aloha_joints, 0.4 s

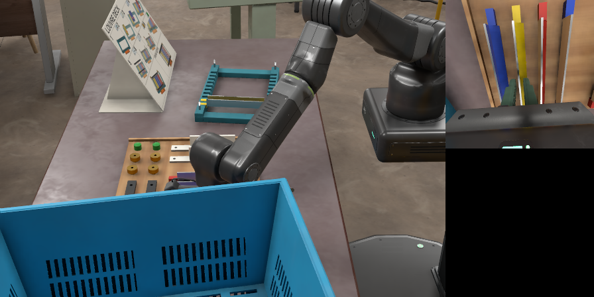R joints -47 70 53 0 57 47, 561 443 40, 0 0 -100, 0 -100 0, 13. Torso joints 481. Base. Camera 516 1531 951, 2 -85 -53, -100 -1 -2
[-0.821, 1.213, 0.920, 0.000, 1.004, 0.820, 0.12, 0.481, 0.000, 0.000, 0.000]

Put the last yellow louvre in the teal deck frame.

[-0.821, 1.192, 0.923, 0.000, 1.021, 0.821, 0.00, 0.481, 0.000, 0.000, 0.000]
